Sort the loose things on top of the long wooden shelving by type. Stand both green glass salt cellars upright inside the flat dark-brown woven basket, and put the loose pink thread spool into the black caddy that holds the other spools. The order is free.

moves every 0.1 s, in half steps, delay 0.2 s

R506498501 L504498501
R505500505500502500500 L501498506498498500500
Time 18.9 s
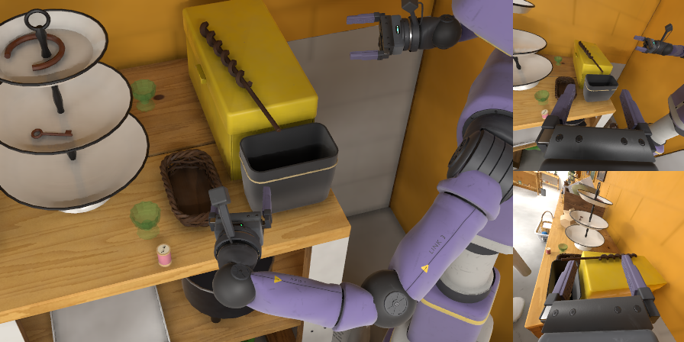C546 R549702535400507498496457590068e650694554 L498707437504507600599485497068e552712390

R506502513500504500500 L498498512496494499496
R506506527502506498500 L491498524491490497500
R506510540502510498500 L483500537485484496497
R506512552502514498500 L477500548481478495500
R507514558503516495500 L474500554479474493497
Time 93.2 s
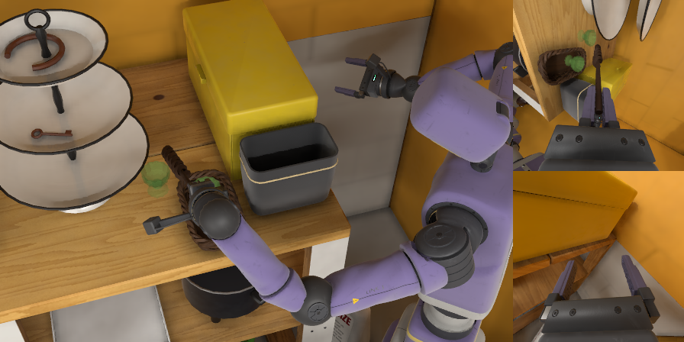C546 R556768590415518550534446577068e646732556 L475735463470553579484415551010e529748412

L501492508509494503500
L500496512509494503500
L501500510508494501500
L504502501
L503500491
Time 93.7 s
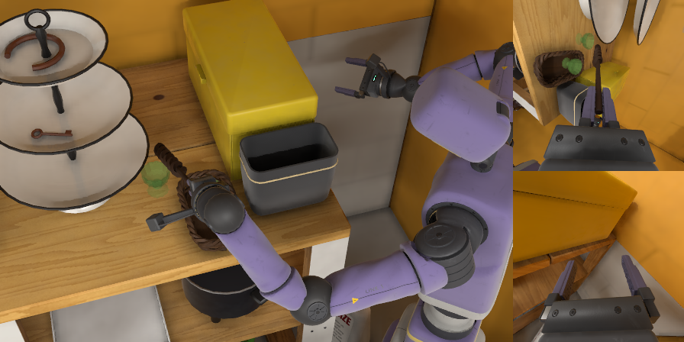C546 R556768590415518550534446577068e646732556 L474735466465552578482415549010e528749413

L502496486
L500494476
L499492468503500504500
L498492462500500502500
L498494462
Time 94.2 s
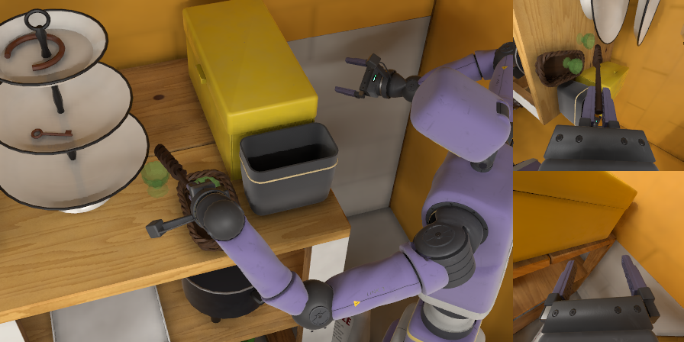C546 R556768590415518550534446577068e646732556 L474735462466551579482414548010e529750411

L499494464502500502500
L498494462500500502500
L501494464
L499494464500498502500
L498494462500500502500
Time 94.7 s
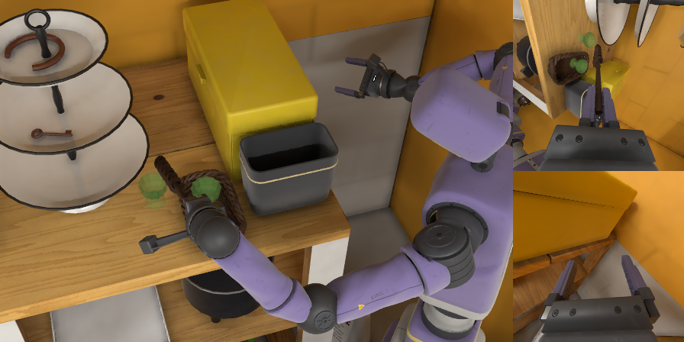C546 R556768590415518550534446577068e646732557 L474734452468552579483415549010e530747408

L499494464500500502500
L499494464500498502500
L499494466502498502500
L500492474505500503500
L502492484
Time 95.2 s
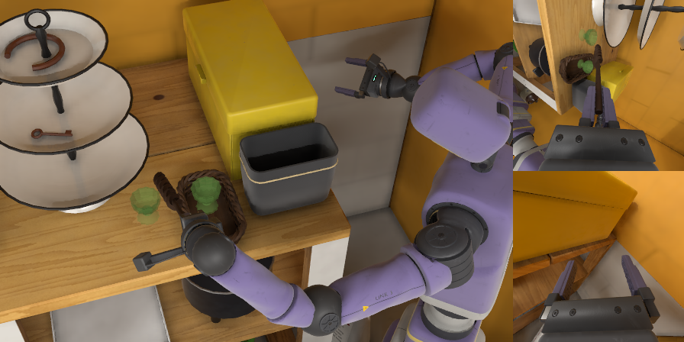C546 R556768589415518550534446577068e646732557 L473733442469555577482417552010e531744405

L501492492
hold
hold
hold
L506492499509500503500
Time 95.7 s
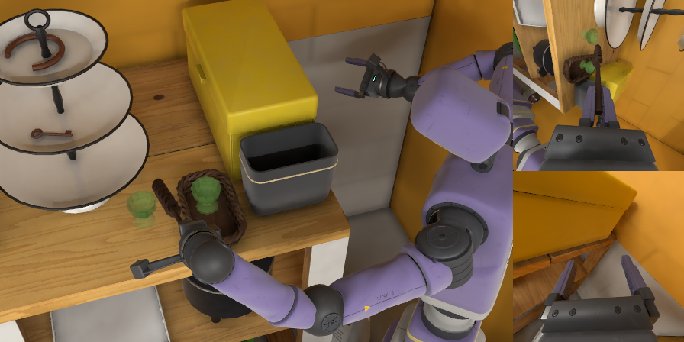C546 R556768589415518550534446577068e646732557 L473733439469556577483417553010e531742404

L512488496511500504500
L519482493513500504500
L525480492517498506500
L532480495521498507500
L536484501526498508500
L541488506528496510500
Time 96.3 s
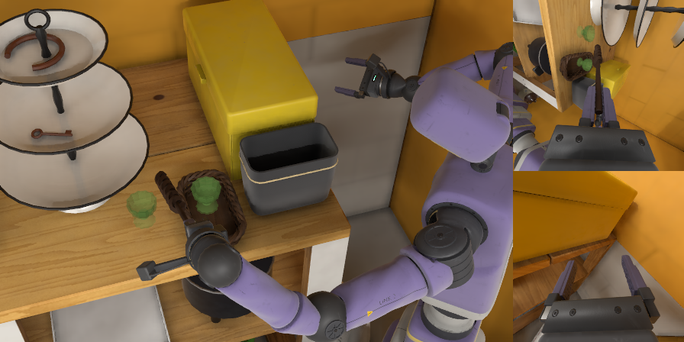C546 R556768589415518550534446577068e646732556 L477730438467549581484413546010e534746399

L544494512530496512500
L543498520532498511500
L541500528532498511500
L536500537528498510500
L531498548526498508500
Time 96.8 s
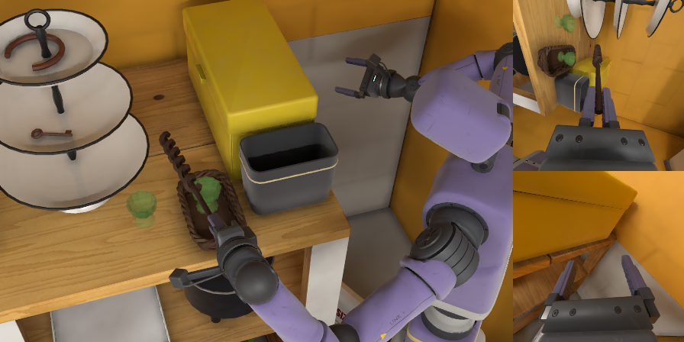C546 R556768589415518550534446577068e646732557 L486729441461528588491404526010e540759395

L528496565524498509500
L526494577520500509500
L525492583517500508500
L523492588517500508500
L521494590517500508500
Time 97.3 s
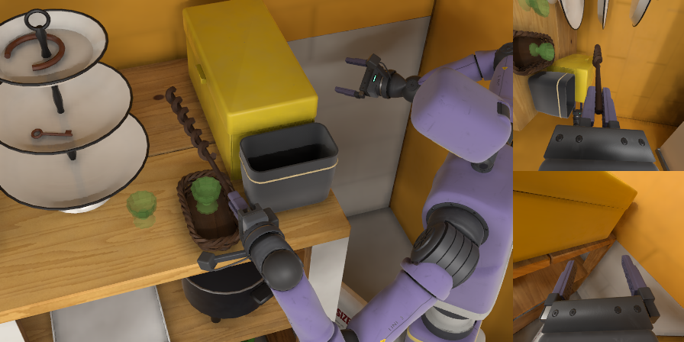C546 R556768589415518550534446577068e646732557 L494729456456509589497400509010e543771401

L523494590517500508500
L525496589
L528500591511502506500
L530504595511502504500
L532506594
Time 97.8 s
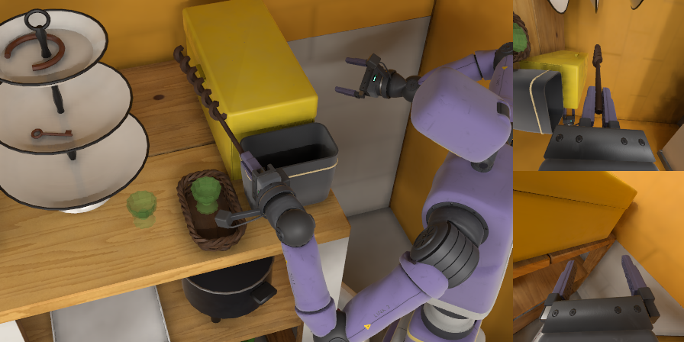C546 R557768590415518550534446577068e646732557 L500730484453501589500400501010e540776418

L532508592
L532508592507502505500
L533508584
L529506575
L522504555
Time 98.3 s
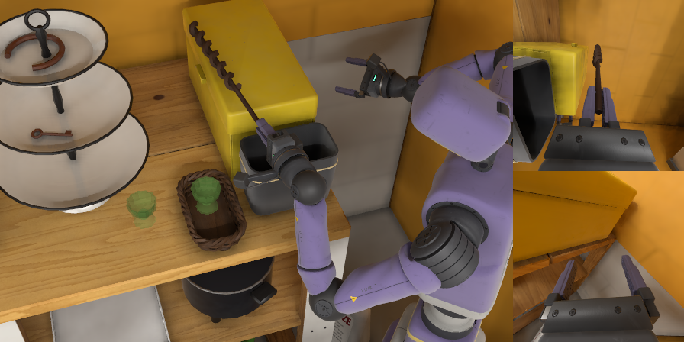C546 R557768590415518550534446577068e646732556 L507733510453499588500400499010e542779439

L515500532
L508496513
hold
L504494497509498505500
L504494497
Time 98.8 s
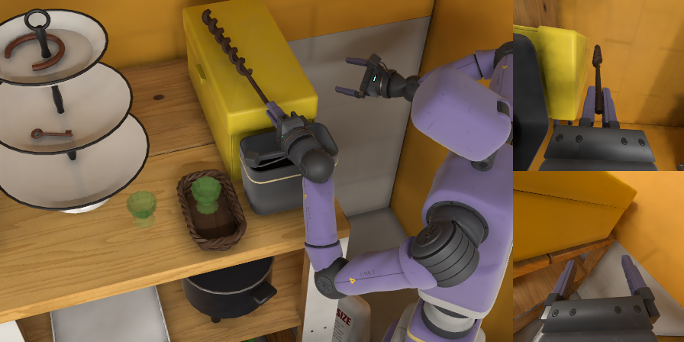C546 R557768590415518550534446577068e646732556 L511735521454500589500400500010e543779445

hold
L502492498509502505500
hold
L501496496
L501500494
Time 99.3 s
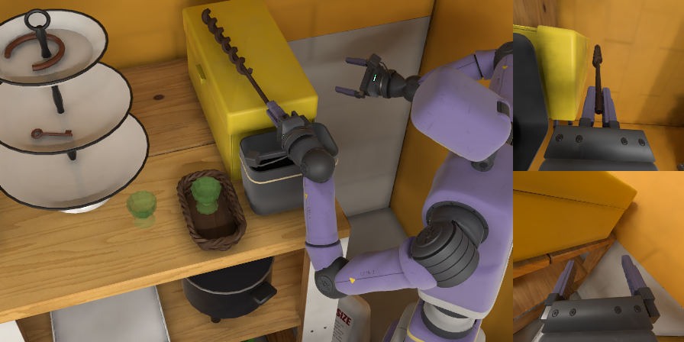C546 R557768590415518550534446577068e646732556 L511735522454499589501400499010e544779445

L503506493
L503512493507498503500e510510502
L501516494e512510502
L501514496507500503500e510508499
L503512495e510506499
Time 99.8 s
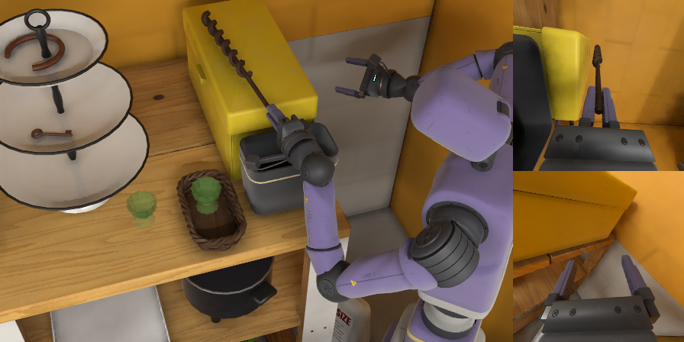C546 R557768590415518550534446577068e646732556 L511738521452500588500400500010e545781444

L501508494e508506501
L501502496e507502503
L501502496e506502501
L501502496500500498520e503500506
L501500496498500498500
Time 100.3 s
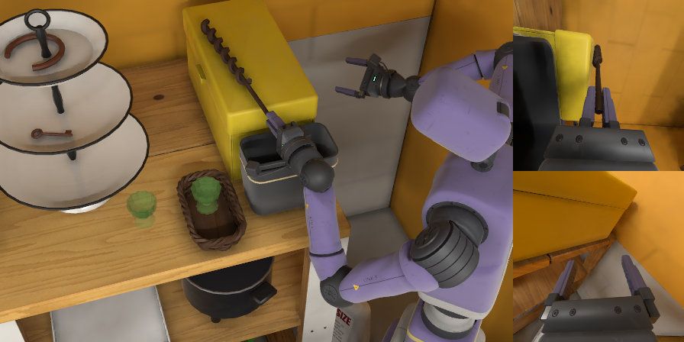C546 R557768590415518550534446577068e646732556 L511741521453499588501400500010e547783443

hold
hold
hold
L502498498
hold
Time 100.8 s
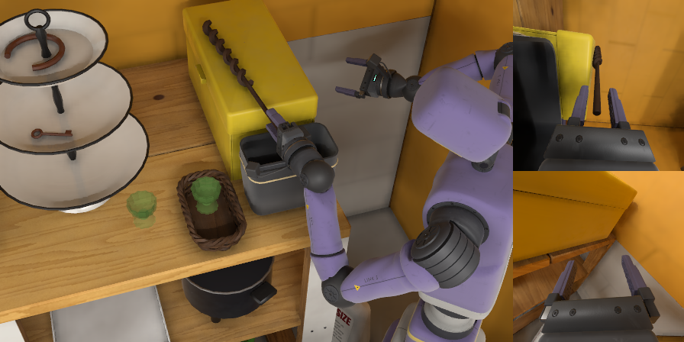C546 R557768590415518550534446577068e646732557 L511742521453500588500400500030e547783443

hold
hold
hold
L501500494
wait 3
L495498491
L487498480
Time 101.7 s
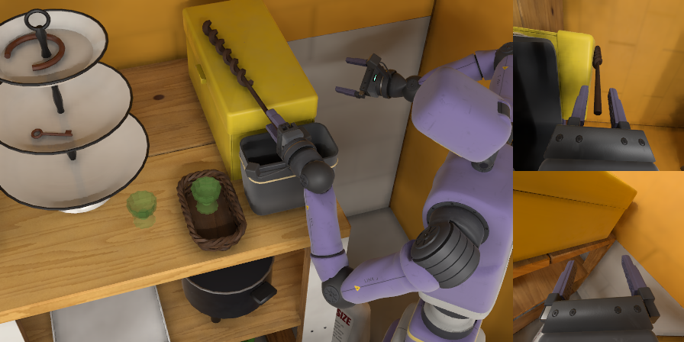C546 R557768590415518550534446577068e646732557 L511742520453500588500400500030e547783443

L477498467498500500500
L468498458494498503500
L459500456487496506500
L453500458477494509500
L454498462472494512500
